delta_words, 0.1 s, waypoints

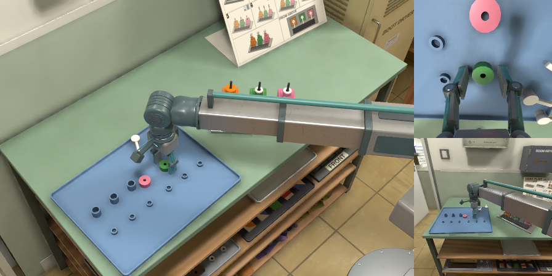R -107 1162 858, 0 100 0, -77 0 64, 45. Base. Camera 1184, 1 77 63, 100 -1 0

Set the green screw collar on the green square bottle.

R right 0 close 20 B500500500
